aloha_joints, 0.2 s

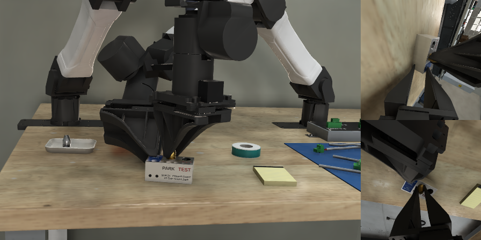R joints 24 44 61 74 90 -2, 440 -128 44, 2 1 -100, -45 89 0, 13. L joints 66 50 80 6 131 -58, 418 -151 25, 82 -22 -53, 51 -16 85, 25. Camera 1105 -252 226, -96 20 -20, 19 98 5
[1.146, 0.865, 1.392, 0.098, 2.287, -1.013, 0.34, 0.427, 0.772, 1.059, 1.291, 1.568, -0.039, 0.18]

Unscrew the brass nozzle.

[1.145, 0.865, 1.392, 0.098, 2.287, -1.013, 0.32, 0.467, 0.753, 1.093, 1.278, 1.570, -0.427, 0.14]
